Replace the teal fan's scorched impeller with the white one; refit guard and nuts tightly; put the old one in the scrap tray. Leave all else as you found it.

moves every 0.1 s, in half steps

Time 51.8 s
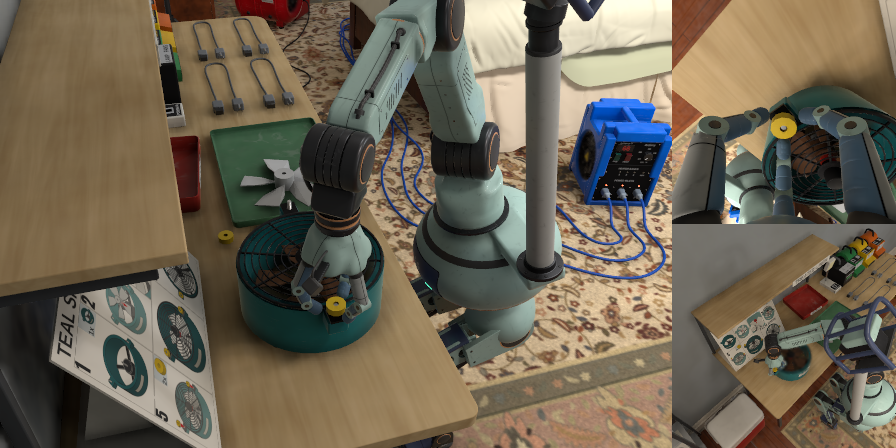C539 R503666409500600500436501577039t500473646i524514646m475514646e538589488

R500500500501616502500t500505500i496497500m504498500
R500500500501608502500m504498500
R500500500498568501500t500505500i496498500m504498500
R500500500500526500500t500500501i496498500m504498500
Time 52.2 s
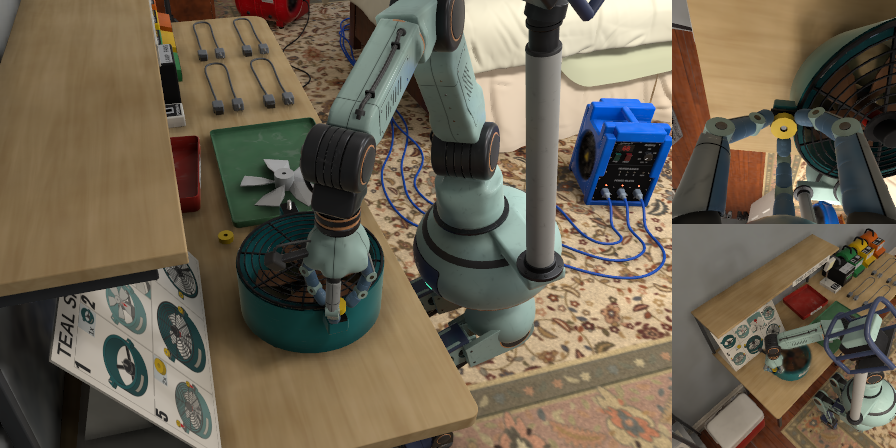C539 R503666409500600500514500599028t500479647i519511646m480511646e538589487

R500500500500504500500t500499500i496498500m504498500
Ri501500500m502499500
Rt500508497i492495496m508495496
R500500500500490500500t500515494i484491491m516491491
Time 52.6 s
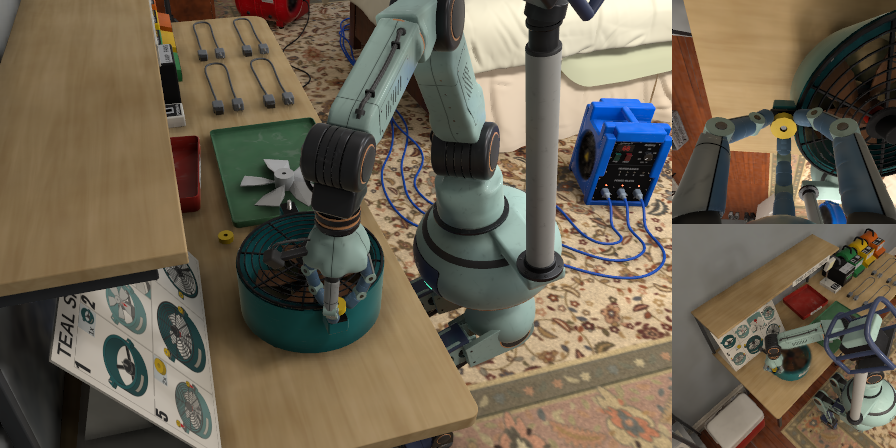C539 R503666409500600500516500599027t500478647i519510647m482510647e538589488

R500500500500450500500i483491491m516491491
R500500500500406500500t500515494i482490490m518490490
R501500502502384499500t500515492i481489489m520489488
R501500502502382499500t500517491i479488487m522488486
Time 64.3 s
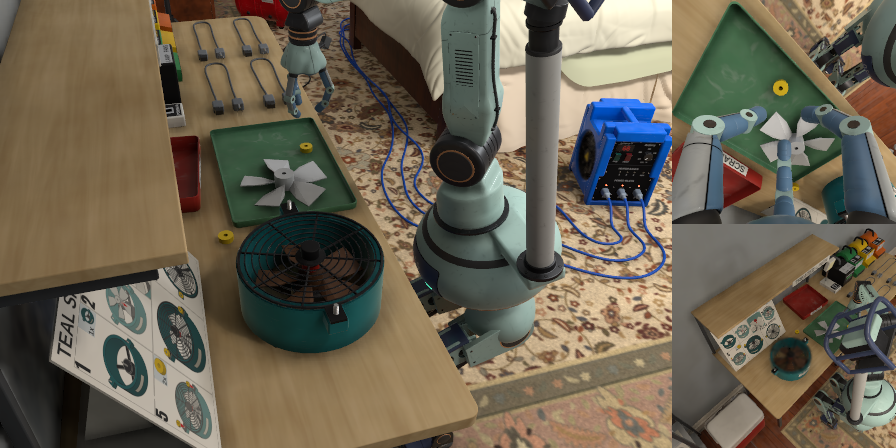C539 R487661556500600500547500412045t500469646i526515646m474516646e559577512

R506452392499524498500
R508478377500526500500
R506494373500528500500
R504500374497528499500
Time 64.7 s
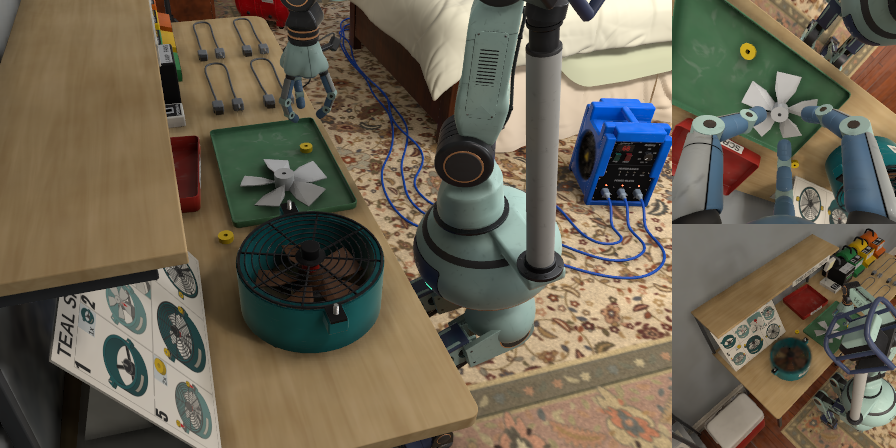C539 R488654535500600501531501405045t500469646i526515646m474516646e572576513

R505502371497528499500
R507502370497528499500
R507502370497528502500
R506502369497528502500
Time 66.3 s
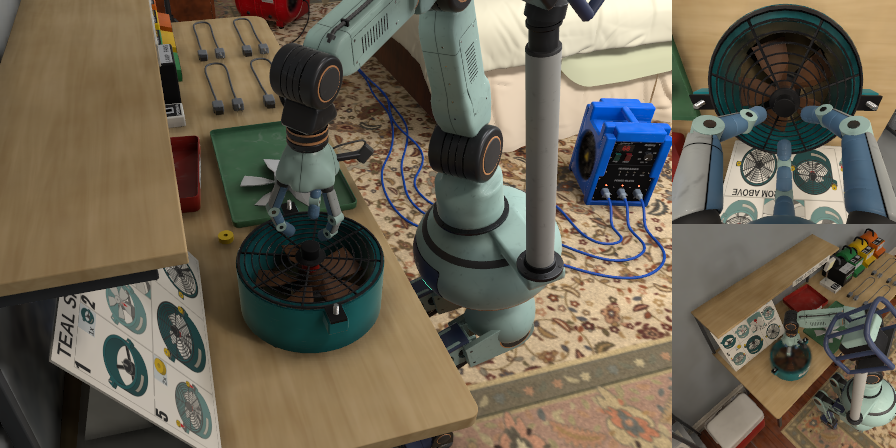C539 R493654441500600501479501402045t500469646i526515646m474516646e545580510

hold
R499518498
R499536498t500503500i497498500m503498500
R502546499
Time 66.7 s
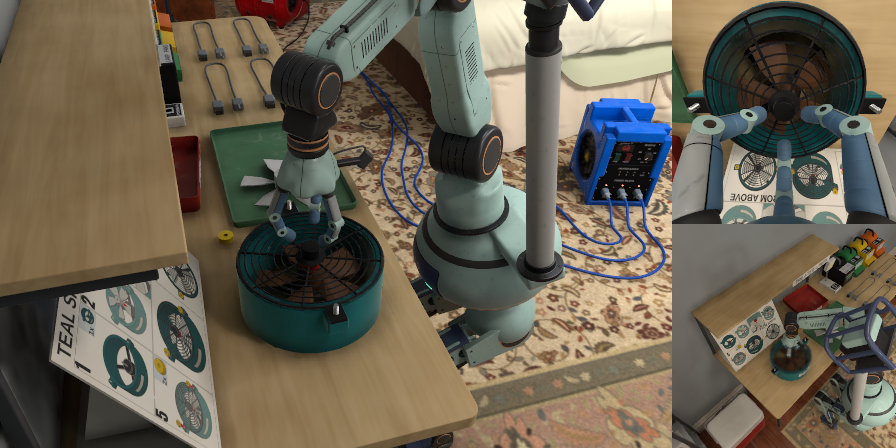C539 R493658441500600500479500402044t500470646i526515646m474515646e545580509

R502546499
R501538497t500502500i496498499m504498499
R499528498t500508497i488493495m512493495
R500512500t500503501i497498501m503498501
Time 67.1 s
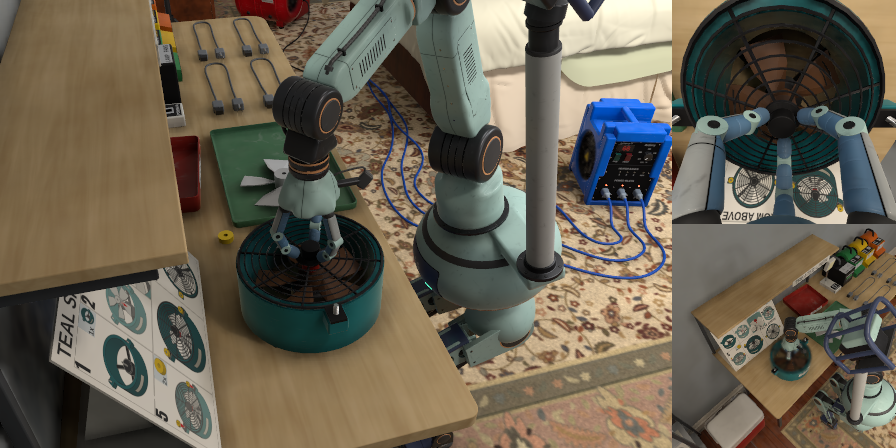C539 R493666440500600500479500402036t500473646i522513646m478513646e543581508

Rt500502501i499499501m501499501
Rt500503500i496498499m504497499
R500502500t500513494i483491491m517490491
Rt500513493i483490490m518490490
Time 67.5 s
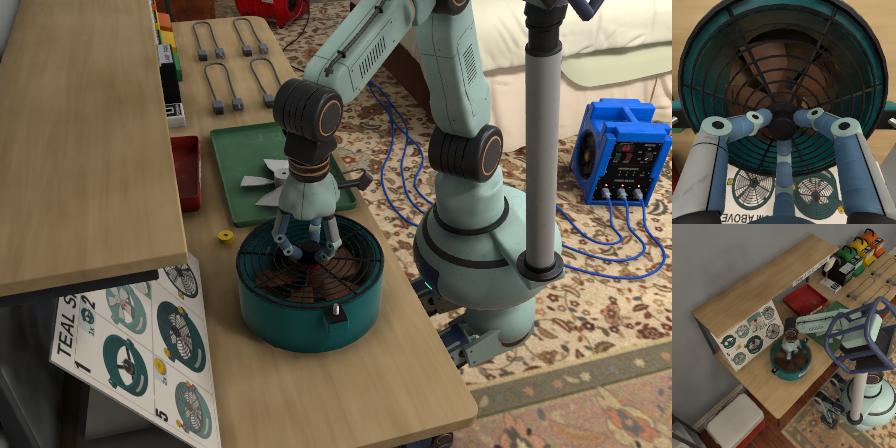C539 R493667441500600500479500402028t500476646i518510645m482511646e543581508

Rt500514493i483490490m517490489
Rt500514493i482489489m519489489
Rt500515493
Ri481489489m519488489
Rt500516493i480489488m520488488
R500496500t500517492i479488487m520487487
R500484500m521487487
R500474500t500518491m522487486
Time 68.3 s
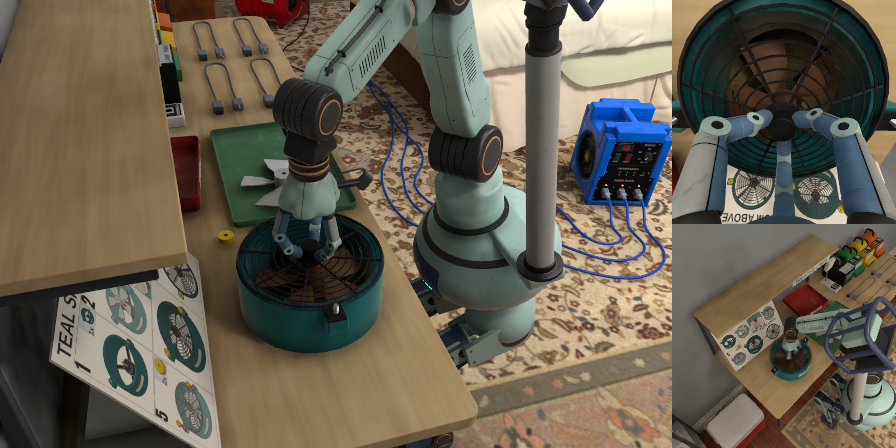C539 R493667441500600500479500402025t500477645i517509644m483510645e544581508

R500468500i478487486
R500464500m523486485
R501458497t500521489i475485482m525485482
R504452491m526484482
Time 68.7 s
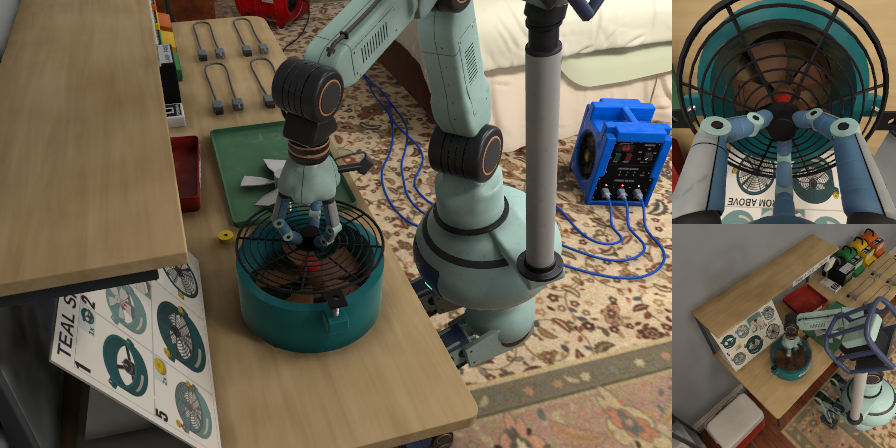C539 R493658440500600500479500402025t500477645i517509644m483510645e545580509

R518454464500502500500
R534462431500506500500
R550480408500516500500
R561494399500526500500
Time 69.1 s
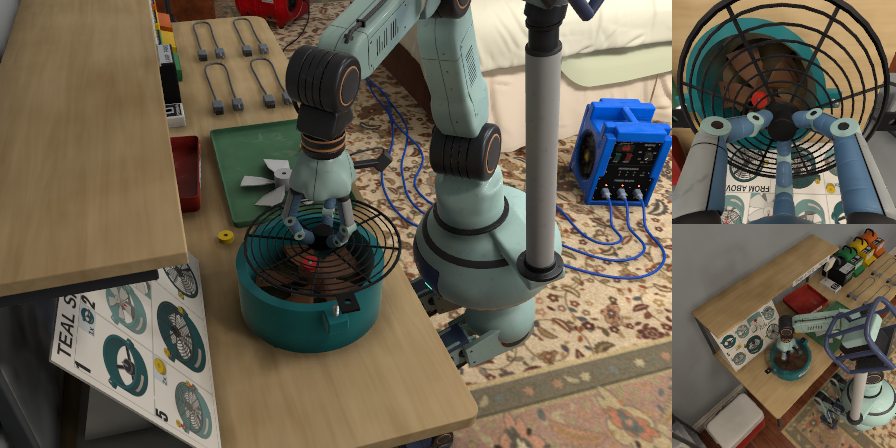C539 R498650430500600500475500403025t500477645i516509644m483510644e543582503

R570500398497534499500
R578500400497538499500
R584500402497538499500
R586502402498538501500
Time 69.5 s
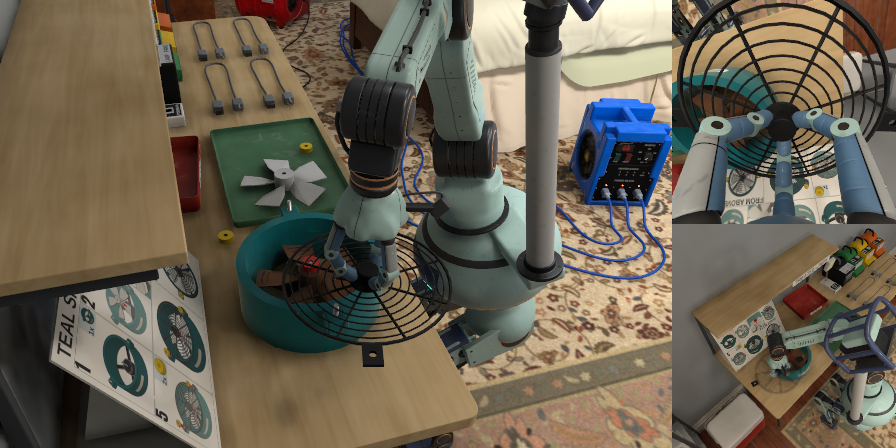C539 R517650406500600500449500414025t500477645i516509644m483510644e543586488

R587504407498534501500
R582512412499526498500
R560552437499514498500
R532596465
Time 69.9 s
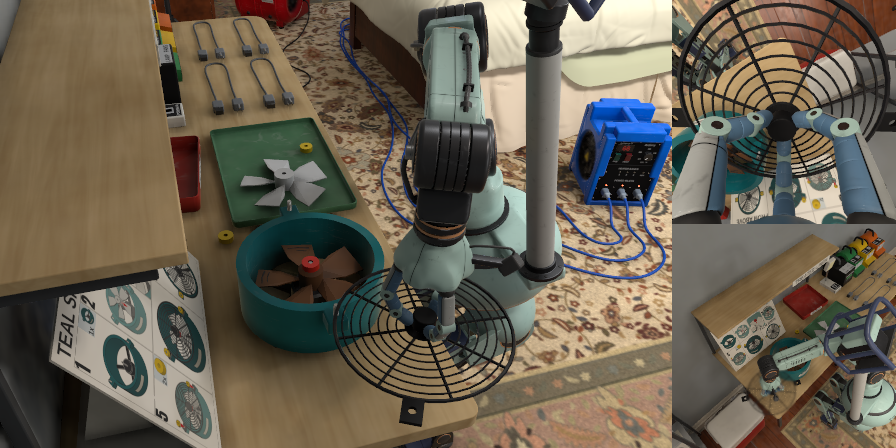C539 R533655388499600501433500426025t500477645i516509644m483510644e547593473

R512618486
R502620496497500499500
R499612503
R498596504
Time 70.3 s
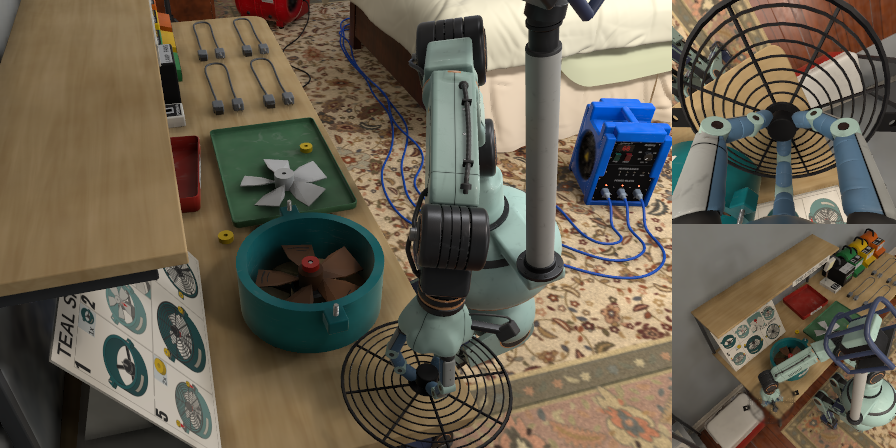C539 R535680386500600500433500426025t500477645i516509644m483510644e546596469

R497570502
R498544501t500517492i481488488m520488488
R500522500t500506498i493496497m507495497
Rt500499500i501500500m499500500
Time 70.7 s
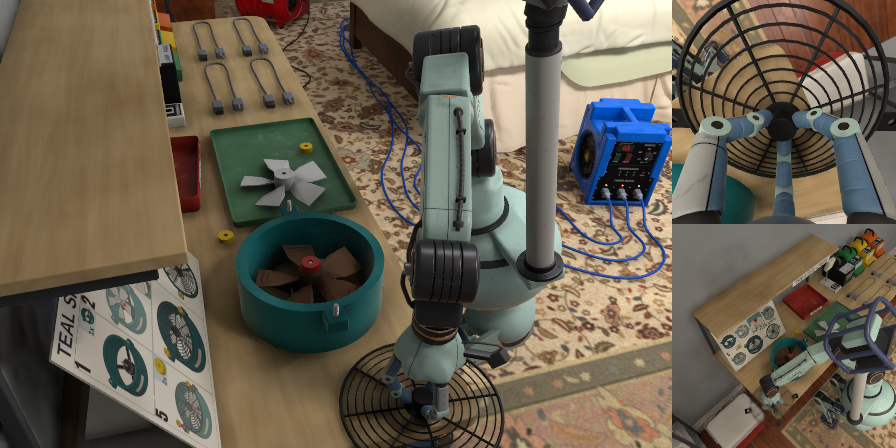C539 R535691386500600500433500426025t500477645i517509644m483510645e545598467

Rt500497500i502501500m498501500
Rt500496500i503502500m497502500
hold
Rt500499500
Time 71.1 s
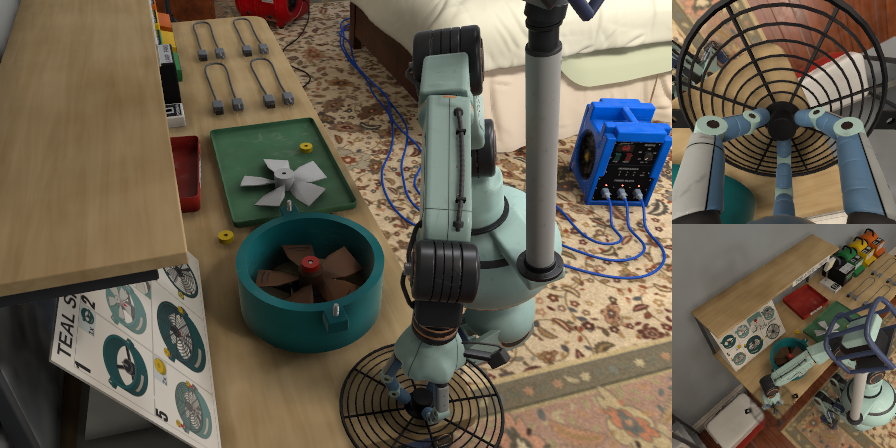C539 R535691386500600500433500426032t500473645i519511645m480511645e545598467

Rt500499501i504502501m496502501
Rt500498501i505503501m495503501
hold
Rt500498501i504502501
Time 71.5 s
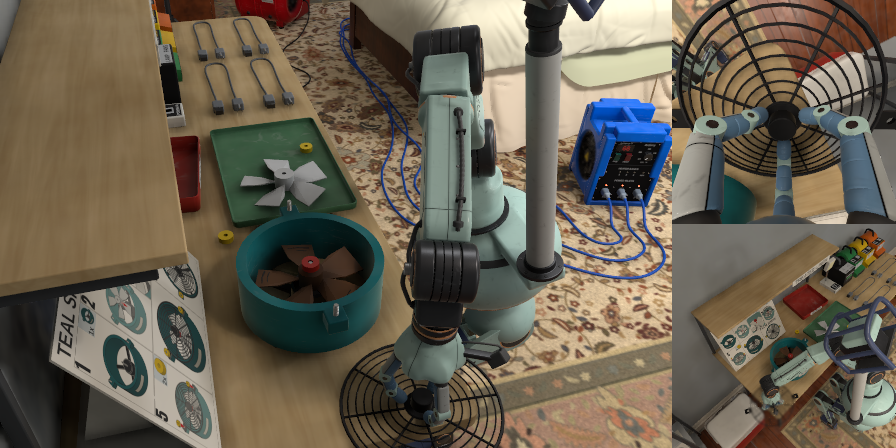C539 R535691386500600500433500426041t500471646i524514646m475514646e545598467

hold
hold
R500474500m499501501
R500442500500504500500
R499416503500530500500m499500500
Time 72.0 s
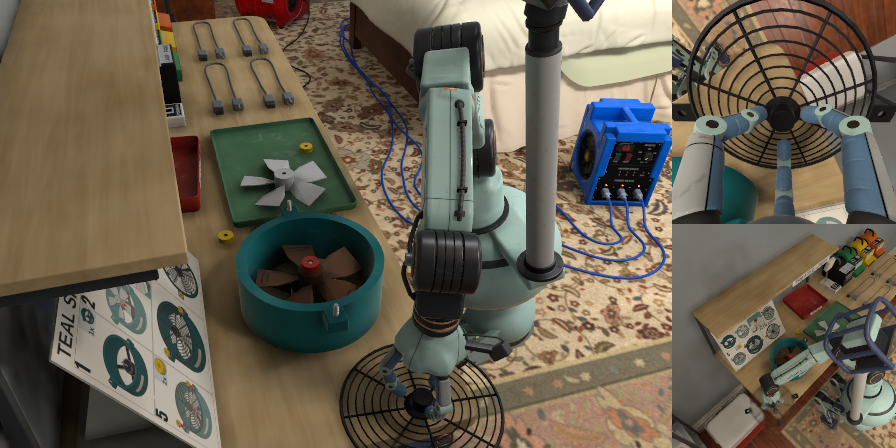C539 R535685386500600500432500427044t500470647i526515646m474515647e545597469

R498402504500560500500
R489398513500584500500
R480402528500600500500
R466426545500604500500
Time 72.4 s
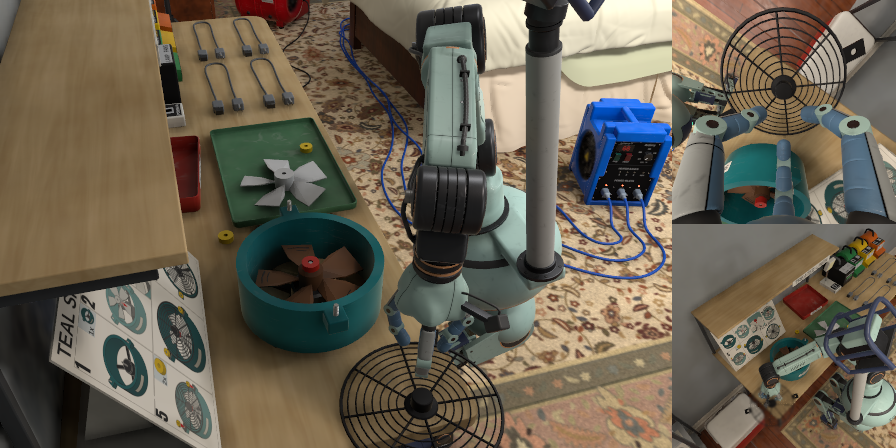C539 R532664389500600500403500476044t500470647i526515646m474515646e546592475

R456450559500604500500
R449470567500606500500
R447486571500604500500
R447496571501604502500
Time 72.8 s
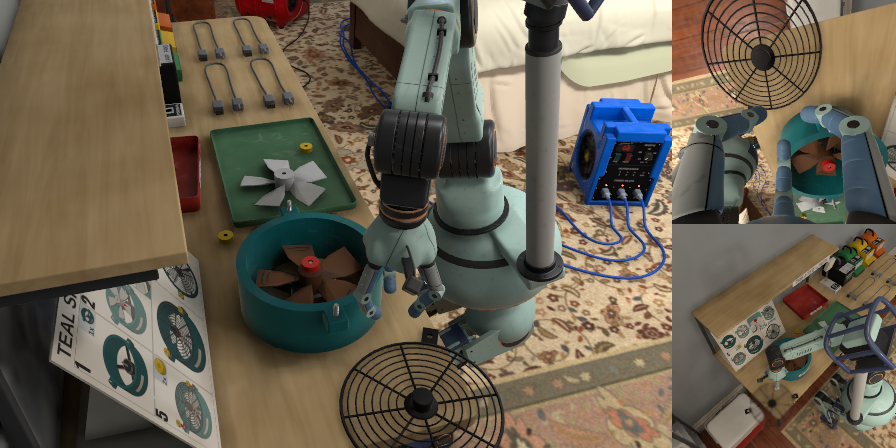C539 R522657403500600499414500552044t500470647i526515646m474515646e544587487

R445500572501606502500
R443500573500606500500
R441500577500606500500
R440500582501604502500
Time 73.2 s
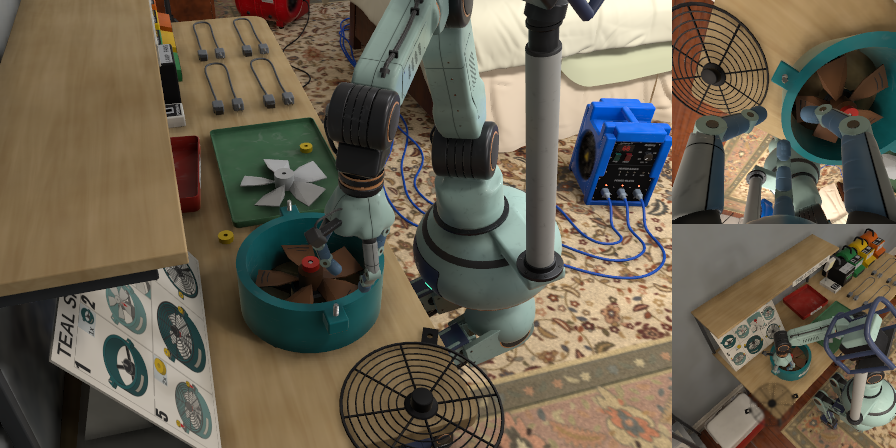C539 R509657419500600499478501597044t500470647i526515646m474515646e543583499

R437502586501596502500
R436508584501576502500
R443518576501552502500
R462530553501526502500
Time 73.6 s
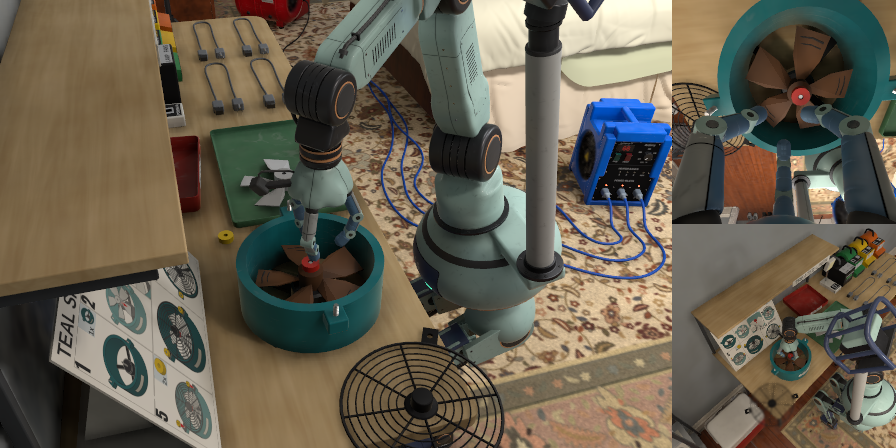C539 R496659437500600499534501594044t500470647i526515646m474515646e544580508

R477534532
R489524513
R497510502
hold
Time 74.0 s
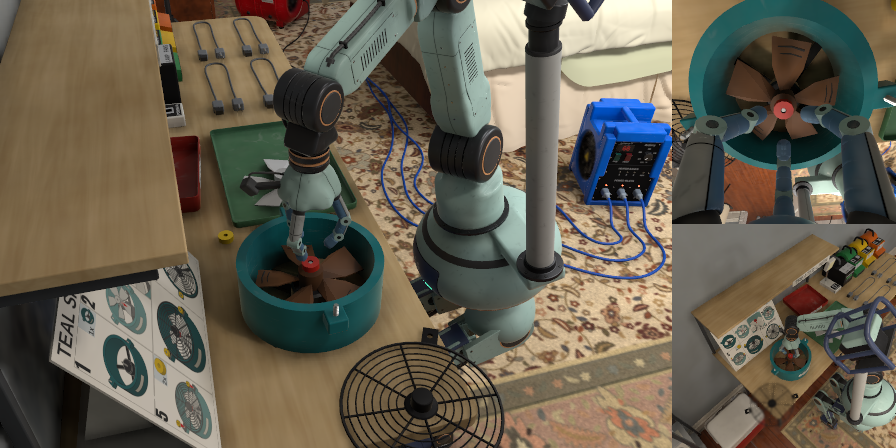C539 R493664441499600500538500593044t500470647i526515646m474515646e544580509

R500500500
R500502500
R500514500
R500530500t500505499i496498500m504498500
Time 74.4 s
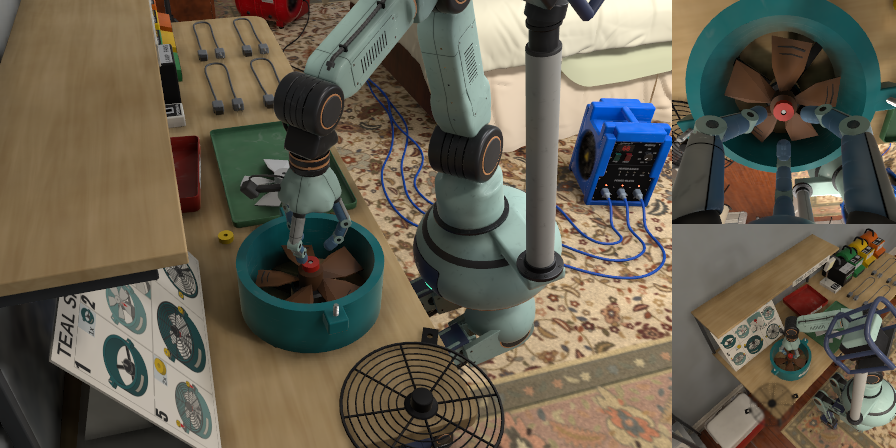C539 R493666441499600500538500593044t500470647i526515646m474515646e544580509

R500540500
R502540499t500504500m504498500
R502534499t500505499i494497498m506497498
R500524500t500503500i497498500m503498500
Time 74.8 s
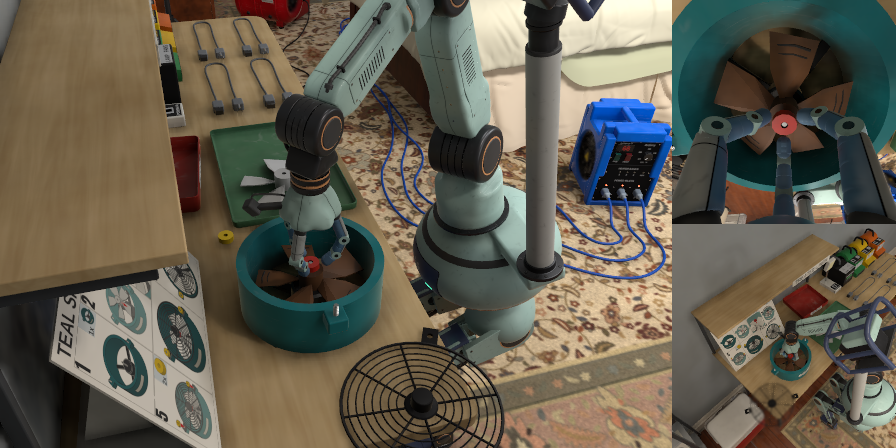C539 R493673441499600500538500593032t500476646i521512646m479512646e543581507

R500514500t500504500i497498500m503498500
Rt500503501i498499501m502499501
R500500500t500504501i497498501m503498501
Rt500499500i497498500m503498500
Ri496498500m504498500
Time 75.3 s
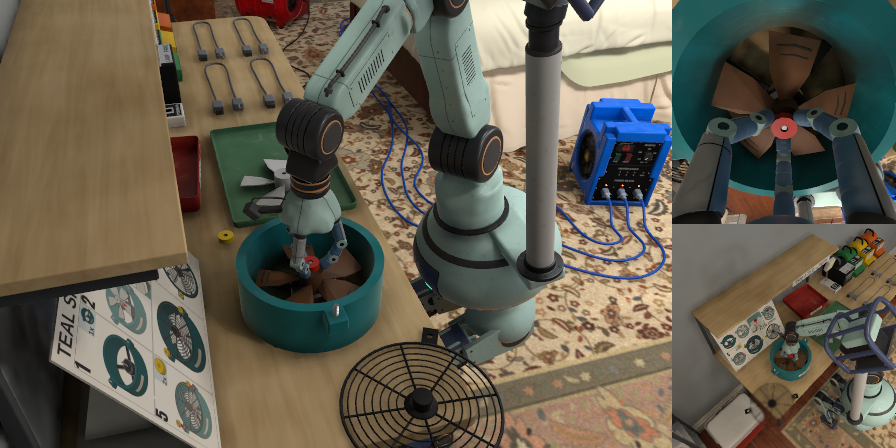C539 R493675441499600500538500593027t500478647i518510647m482510647e542581506

Rt500509496i491495495m509495495
Rt500518492i481490489m519490489
Rt500524488i474485482m526486482
Rt500522489
Rm525486484
hold
Rm525487484
R500498500500496500500
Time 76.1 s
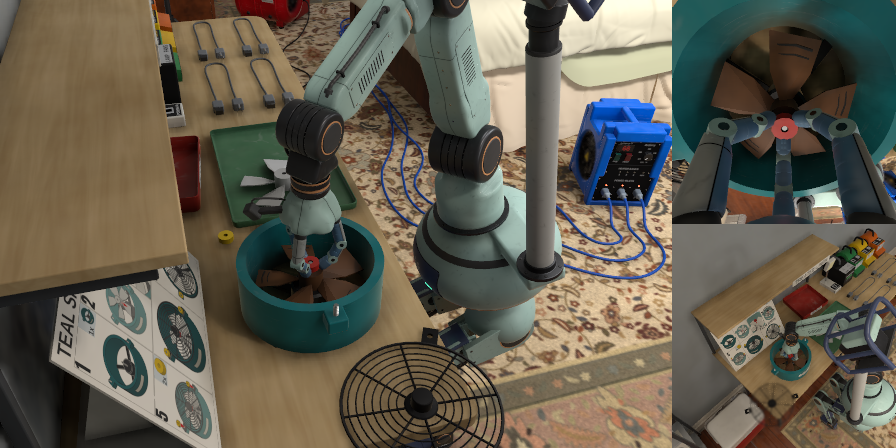C539 R493675441499600500538500593022t500481646i517510646m483509646e542581506

R500498500501480497500
R500498500501458497500
R501498502500426500500
R501498502500400500500
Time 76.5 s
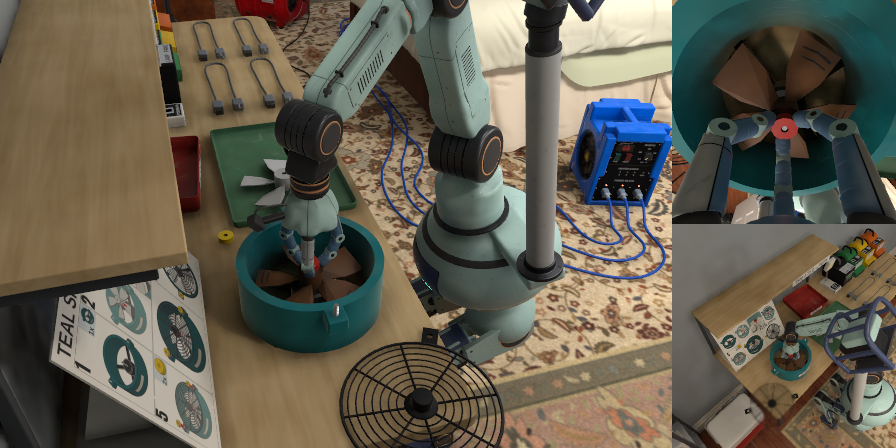C539 R493675441500600500497500600022t500481646i516510646m483509646e542581506

R501498502500386500500
R498498501502384499500m526489484
R498498501502384499500
R498498501501382497500
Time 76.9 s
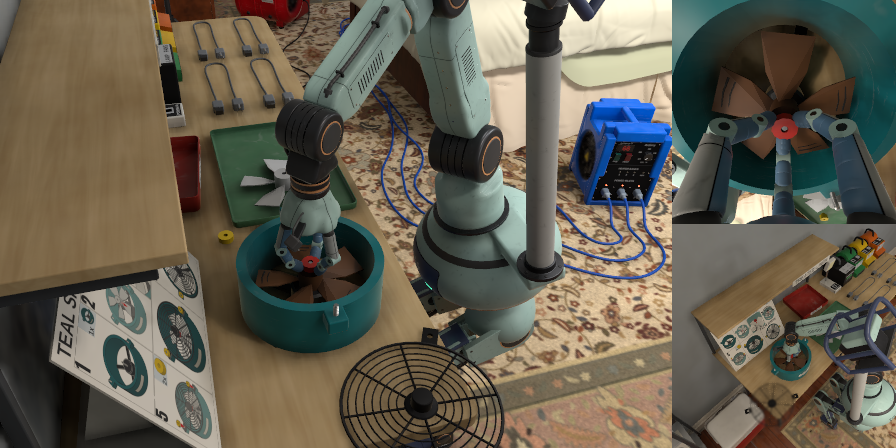C539 R493675441500600500421500562022t500482646i516510646m483509646e542581506

R498498501499384498500
R498498501500386500500
R498498501500384500500
R497498499502386499500
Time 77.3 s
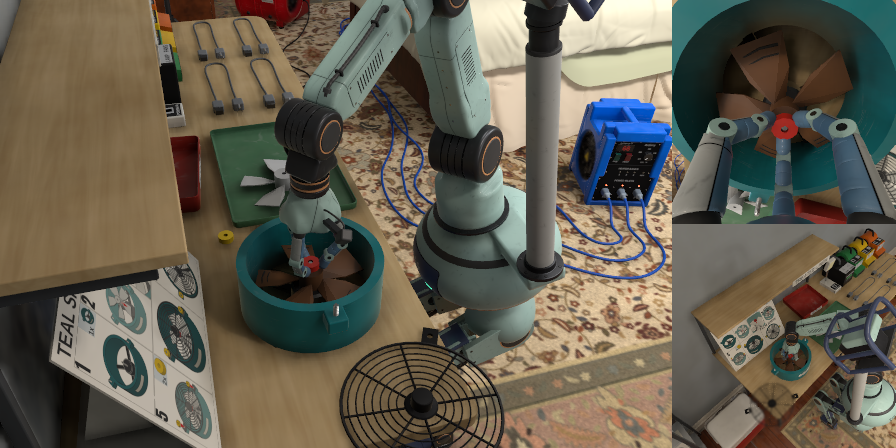C539 R493675441500600500402500481022t500481646i517510646m483509646e542581507

R497498499502384499500
R499498498500384500500
R499498498500384500500m527490484
R499498498502384499500
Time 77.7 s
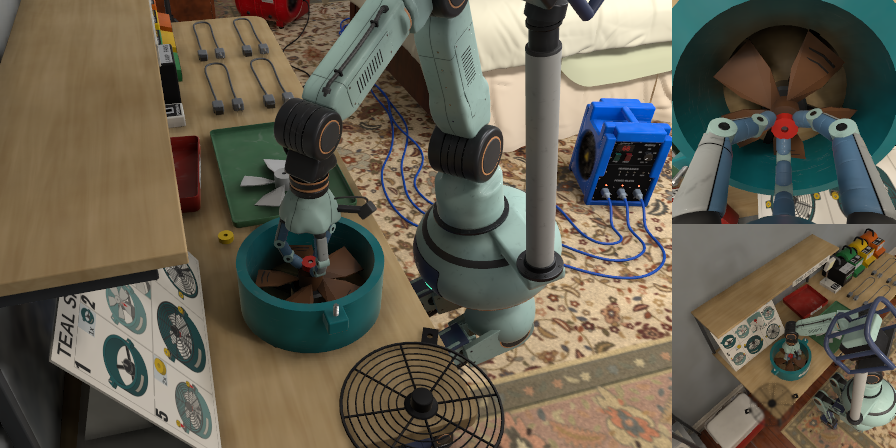C539 R493675441500600500451500413022t500481646i517510646m483509646e542581506

R499498498502384499500
R499498498500386500500
R499498498500386500500i475486484
R501498497500384500500
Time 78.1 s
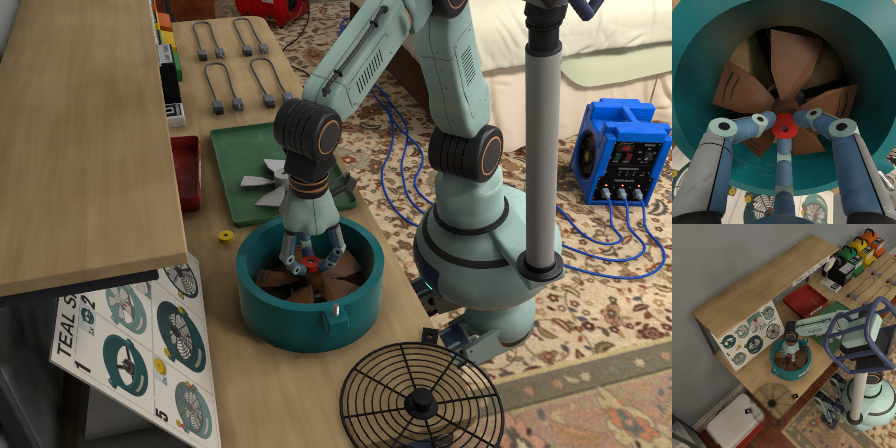C539 R493675441500600500534500406022t500482646i517510646m484510646e542582506

R501498497500386500500
R502498499502382499500
R502498499502386499500
R502498499500386500500
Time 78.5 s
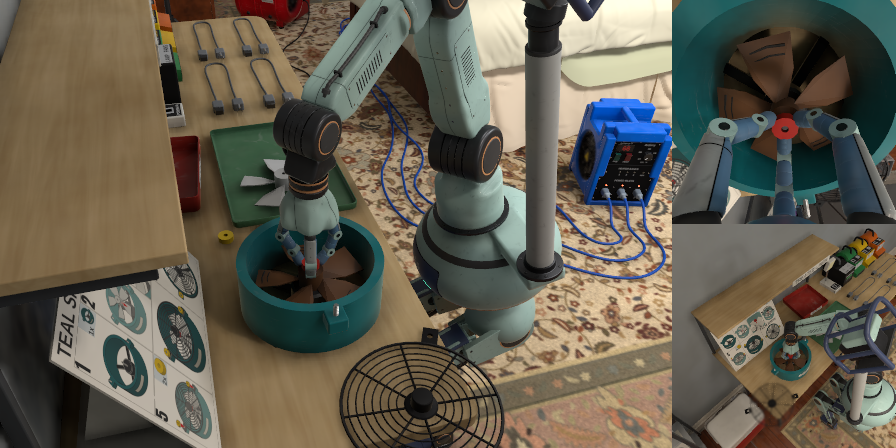C539 R493675441500600500594500465022t500482646i517510646m484510646e542582506

R502498499499384498500
R502498499502382499500
R503498501500384500500
R503498501500392500500t500515493i481488489m520492490
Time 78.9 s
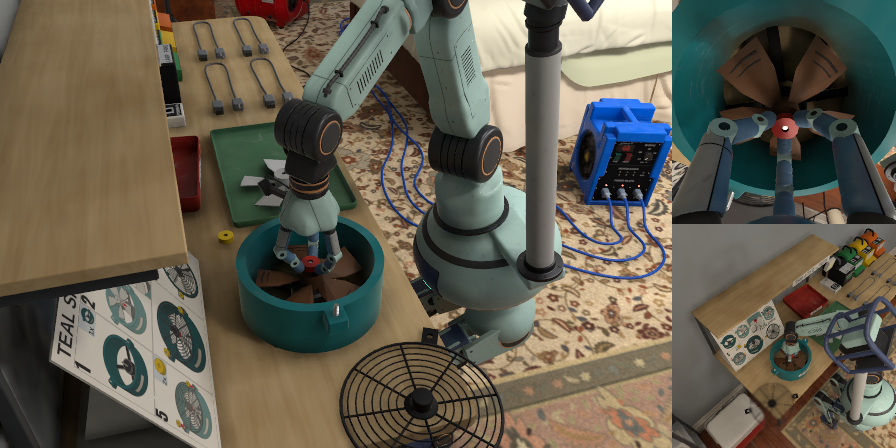C539 R493674441500600500587500549022t500482646i517510646m484510646e542582506

R501498502500434500500t500505498i493496497m507497497
R501498502500482500500t500499500i501501500m499500500
R501500502500510500500t500497500i502502500m497501500
R501500502500530500500t500496500i504502500m496503500
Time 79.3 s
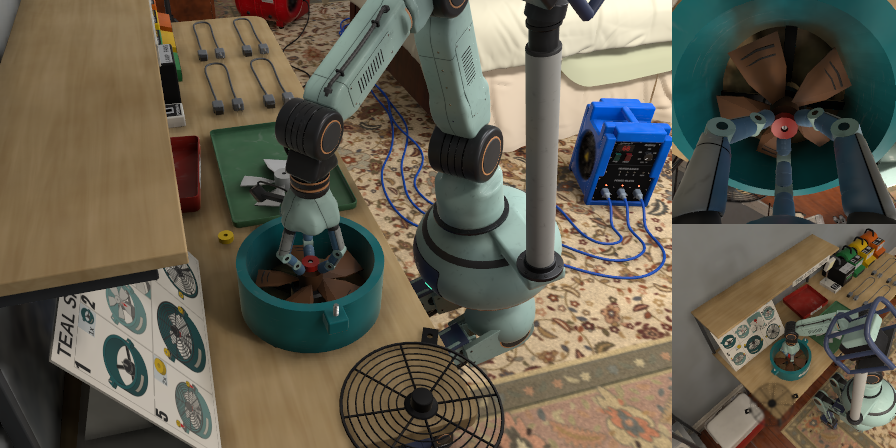C539 R493674441499600500579500562027t500479646i519511646m482510646e542581506

R500500500500564500500t500491500i508504500m493505500
R500500500500598500500t500491500i506503500m494504500
R500500500500614500500t500494500
R500500500498616501500t500499500
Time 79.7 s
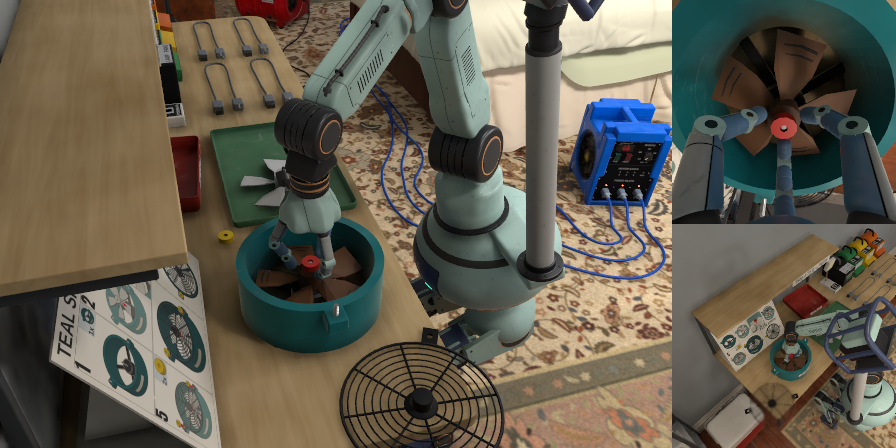C539 R493674441500600500600500492043t500470646i525515646m475515646e542581506

R500500500498616501500
R500500500500618500500
R500500500500618500500
R500500500500618500500
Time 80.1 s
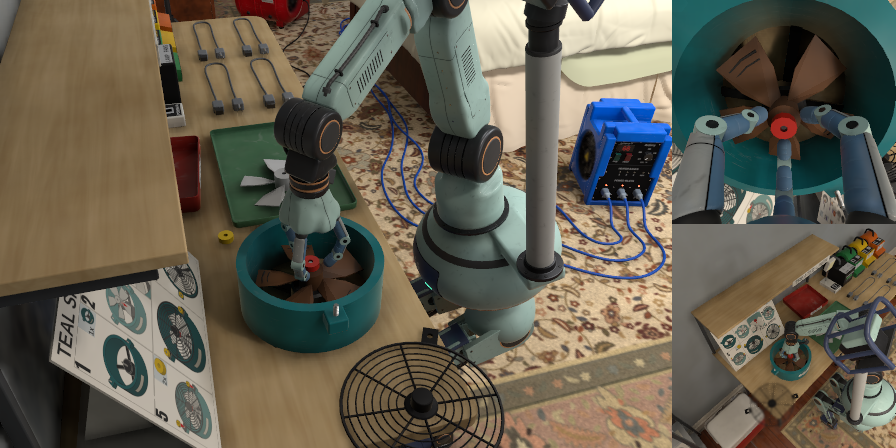C539 R493674441500600500557500418043t500471646i525515646m475515646e542581506

R500500500500618500500
R500500500500616500500
R500500500500616500500
R500500500501618502500
